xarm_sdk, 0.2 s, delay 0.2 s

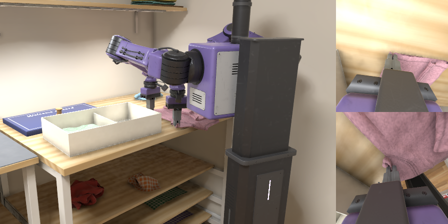R 327 104 15, 0 1 -100, -21 -98 -1, 4. L 560 138 15, 1 0 -100, 35 -94 0, 3. Base. Camera -915 728 455, 87 -41 -27, -42 -91 1
right.set_servo_cartesian([326.7, 104.3, 14.9, -179.7, -0.1, -12.4])
right.set_gripper_position(36)
left.set_servo_cartesian([559.8, 137.6, 14.5, 179.9, -0.5, 20.7])
left.set_gripper_position(24)
base.move(0.0, 0.0, 0.0)

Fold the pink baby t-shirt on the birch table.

right.set_servo_cartesian([327.0, 101.8, 28.3, -179.7, -0.1, -9.5])
right.set_gripper_position(0)
left.set_servo_cartesian([560.2, 136.7, 21.2, 180.4, -0.4, 20.7])
left.set_gripper_position(34)
